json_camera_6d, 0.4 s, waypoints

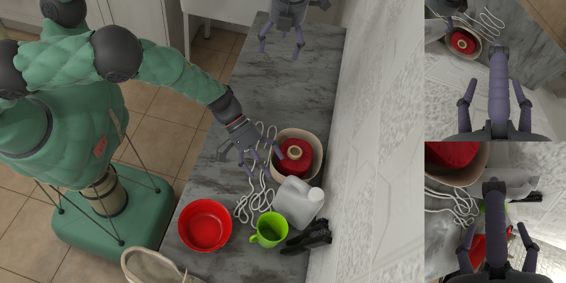R 155 82 911, 56 82 9, 67 -38 -64, 102. L 175 -244 853, 0 55 84, -69 -61 39, 86. Camera 942, 0 -55 -84
{"right": {"position": [0.155, 0.082, 0.911], "rotation": [0.492, -0.420, 0.763, 0.665, -0.384, -0.641], "gripper": 0.102}, "left": {"position": [0.175, -0.244, 0.853], "rotation": [-0.724, 0.576, -0.381, -0.690, -0.607, 0.394], "gripper": 0.086}}

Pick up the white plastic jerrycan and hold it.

{"right": {"position": [0.164, 0.097, 0.916], "rotation": [0.461, -0.412, 0.786, 0.660, -0.433, -0.614], "gripper": 0.102}, "left": {"position": [0.175, -0.243, 0.851], "rotation": [-0.797, 0.506, -0.329, -0.604, -0.666, 0.438], "gripper": 0.086}}
